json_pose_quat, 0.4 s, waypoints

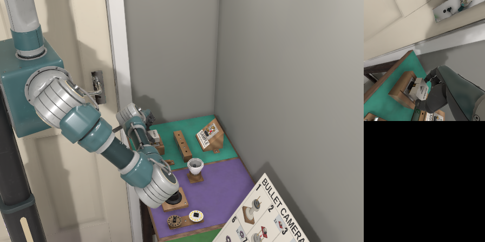R 420 74 77, 49 -12 -86, 25 97 1, 31, tips 15 14 124, 16 74 125, 6 45 63, -10 42 56, -22 41 51. Base. Camera -141 -1093 1115, 41 68 -60, 86 -52 0
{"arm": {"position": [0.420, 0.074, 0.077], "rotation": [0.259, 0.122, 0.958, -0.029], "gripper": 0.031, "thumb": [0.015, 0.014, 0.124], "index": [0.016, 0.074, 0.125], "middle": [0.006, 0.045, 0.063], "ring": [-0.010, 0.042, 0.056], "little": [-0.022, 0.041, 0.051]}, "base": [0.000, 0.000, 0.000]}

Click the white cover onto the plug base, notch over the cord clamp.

{"arm": {"position": [0.419, 0.077, 0.070], "rotation": [0.262, 0.122, 0.957, -0.030], "gripper": 0.015, "thumb": [0.018, 0.051, 0.114], "index": [0.020, 0.040, 0.113], "middle": [0.006, 0.044, 0.063], "ring": [-0.010, 0.043, 0.056], "little": [-0.021, 0.041, 0.051]}}
